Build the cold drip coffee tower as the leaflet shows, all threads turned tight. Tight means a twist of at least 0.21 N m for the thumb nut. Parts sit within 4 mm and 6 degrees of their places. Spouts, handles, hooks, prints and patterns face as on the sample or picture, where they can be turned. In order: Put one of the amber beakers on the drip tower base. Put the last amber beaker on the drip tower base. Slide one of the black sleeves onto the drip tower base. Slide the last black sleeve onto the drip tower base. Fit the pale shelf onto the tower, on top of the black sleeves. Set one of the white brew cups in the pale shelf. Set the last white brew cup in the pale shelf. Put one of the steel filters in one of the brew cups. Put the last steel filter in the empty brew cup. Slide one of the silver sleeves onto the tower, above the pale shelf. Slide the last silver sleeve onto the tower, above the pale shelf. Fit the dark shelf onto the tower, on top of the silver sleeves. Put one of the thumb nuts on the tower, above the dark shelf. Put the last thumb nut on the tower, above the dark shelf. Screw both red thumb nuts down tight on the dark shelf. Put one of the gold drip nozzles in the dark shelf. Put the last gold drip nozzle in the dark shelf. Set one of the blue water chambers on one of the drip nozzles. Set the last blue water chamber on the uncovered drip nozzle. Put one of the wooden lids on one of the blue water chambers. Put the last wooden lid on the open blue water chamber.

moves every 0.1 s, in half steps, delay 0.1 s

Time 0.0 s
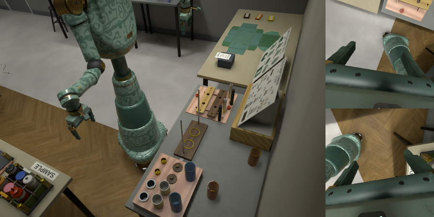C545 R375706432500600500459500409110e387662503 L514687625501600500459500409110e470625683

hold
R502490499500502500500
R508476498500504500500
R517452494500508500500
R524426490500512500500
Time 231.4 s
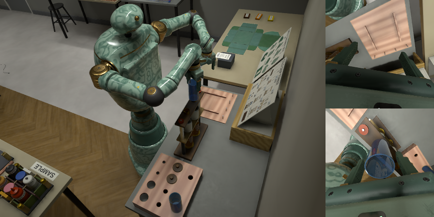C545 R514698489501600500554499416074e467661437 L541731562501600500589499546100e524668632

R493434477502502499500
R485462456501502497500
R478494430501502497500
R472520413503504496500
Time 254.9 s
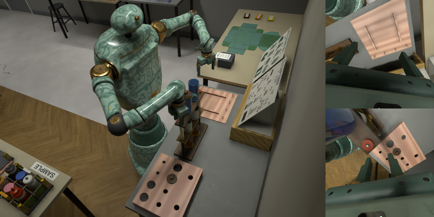C545 R491715439499600500554500416039e428672406 L541731562501600500589499546100e524668632

R477588445
R475588445499500498500
R474590444
R474588444
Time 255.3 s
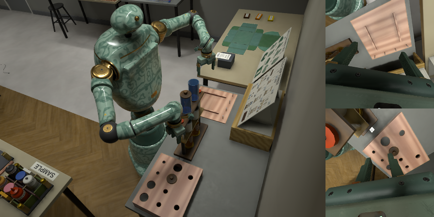C545 R485738425499600500554500416039e414683404 L541731562501600500589499546100e524668632

R477588445
R477588445
R475590445
R477590449
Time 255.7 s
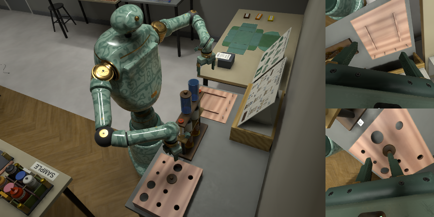C545 R480755414499600500554500416039e409689406 L541731562501600500589499546100e524668632

R479590454
R484580463
R492560479
R498536492
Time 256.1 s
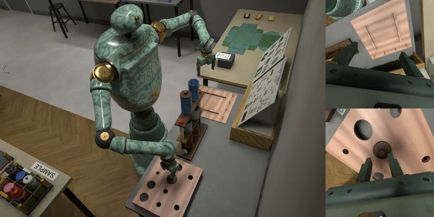C545 R475775403499600500554500416039e407696409 L541731562501600500589499546100e524668632

R501514497
R500502500
hold
hold
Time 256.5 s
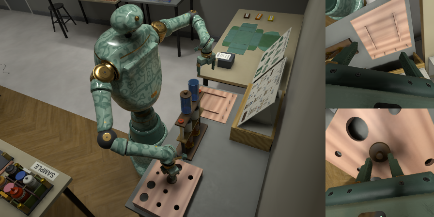C545 R475780402500600500554500416039e408698410 L541731562501600500589499546100e524668632

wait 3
R500498500
hold
hold
R500516500
R501530502500502500500
R501532502
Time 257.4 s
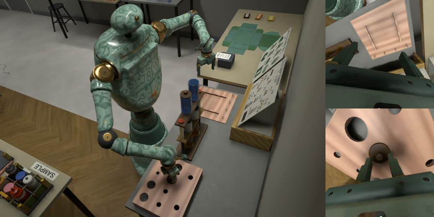C545 R475783402500600500554500416039e409700411 L541731562501600500589499546100e524668632

R500524500
R498514501
hold
hold
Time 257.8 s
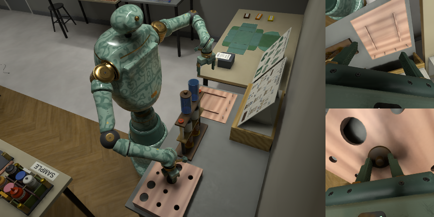C545 R475787402500600500554500416039e410702412 L541731562501600500589499546100e524668632

R500498500500500500462
hold
hold
hold
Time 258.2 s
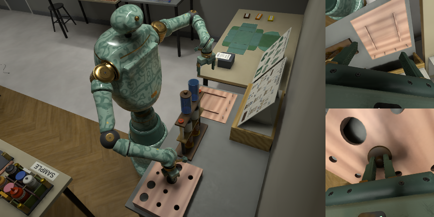C545 R475787402500600500554500416019e410702412 L541731562501600500589499546100e524668632

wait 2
R500484500
R503464501
R516440510
R532420520
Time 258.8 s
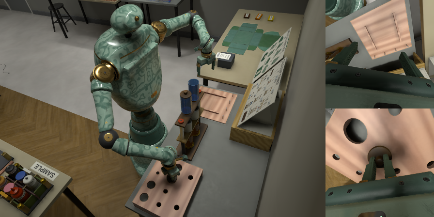C545 R476781403500600500553500416019e409700411 L541731562501600500589499546100e524668632

R549414527
R559418533
R565422537
R568424538
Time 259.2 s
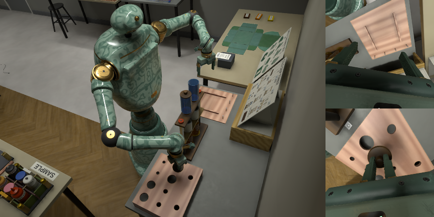C545 R489761410500600500553500415019e418692409 L541731562501600500589499546100e524668632

R568426538
R570428537
R571426538
R569426539
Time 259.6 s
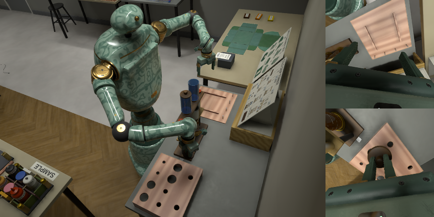C545 R503747417500600500553500415019e429687410 L541731562501600500589499546100e524668632

R565426541
R560424544
R552422550
R542422557
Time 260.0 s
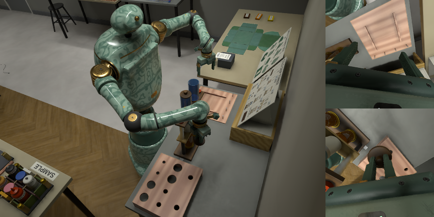C545 R517730426499600500554500416019e444678415 L541731562501600500589499546100e524668632

R530420563
R519422569
R505424573
R496426576
